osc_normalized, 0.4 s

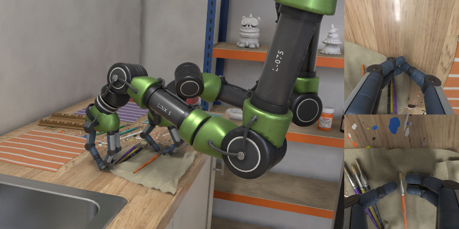R 423 -76 915, 0 -4 -100, -99 11 -1, 14, tips 0 -16 129, 12 15 130, -12 15 130. L 526 91 932, -2 0 -100, 100 -7 -2, 0, tips 0 6 146, 12 -2 148, -12 -4 148. Base. Camera 86 950 1330, 28 -92 -27, -95 -30 5

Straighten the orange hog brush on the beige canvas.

[0.043, 0.009, 0.117, 0.047, 0.000, 0.014, 0.77, 0.000, 0.000, 0.000, 0.000, 0.000, 0.000, 0.000, 0.000, 0.000, 0.000, 0.000, 0.000, 0.000, 0.000, 0.000, 1.00, 0.000, 0.000, 0.000, 0.000, 0.000, 0.000, 0.000, 0.000, 0.000, 0.000, 0.000, 0.000]
